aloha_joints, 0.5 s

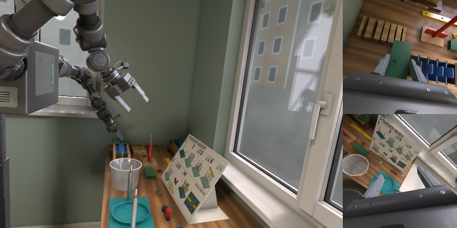R joints 133 24 -122 140 -59 -28 -38, 511 -157 463, 69 16 -70, 65 -58 50, 90. L joints 70 80 -123 108 0 -29 -81, 443 527 126, 60 4 -80, 8 -100 1, 53. Torso joints 872. Base. Camera 488 -1034 580, 18 97 -16, 98 -17 10
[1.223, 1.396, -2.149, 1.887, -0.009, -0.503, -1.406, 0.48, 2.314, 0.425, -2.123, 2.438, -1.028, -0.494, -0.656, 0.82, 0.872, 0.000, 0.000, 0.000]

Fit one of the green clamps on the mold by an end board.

[1.190, 1.371, -2.157, 1.858, 0.036, -0.498, -1.411, 0.39, 2.315, 0.425, -2.123, 2.438, -1.028, -0.494, -0.656, 0.82, 0.872, 0.000, 0.000, 0.000]
